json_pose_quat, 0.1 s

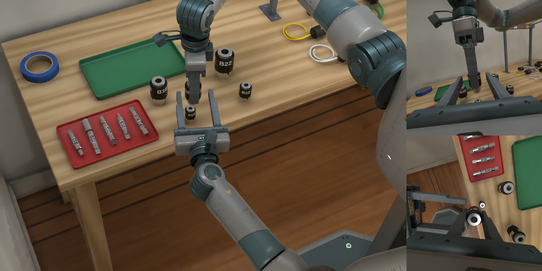R 405 -500 156, 0 0 -100, -38 -92 0, 42. L 417 -468 176, -34 -94 2, -94 34 0, 70. Camera 870 407 1242, -30 -55 -78, -89 45 3
{"right": {"position": [0.405, -0.500, 0.156], "rotation": [0.000, 0.981, -0.196, -0.001], "gripper": 0.042}, "left": {"position": [0.417, -0.468, 0.176], "rotation": [0.585, 0.402, -0.572, 0.411], "gripper": 0.070}}

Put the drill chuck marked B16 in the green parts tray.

{"right": {"position": [0.398, -0.538, 0.160], "rotation": [0.002, 0.974, -0.225, 0.000], "gripper": 0.033}, "left": {"position": [0.425, -0.446, 0.174]}}
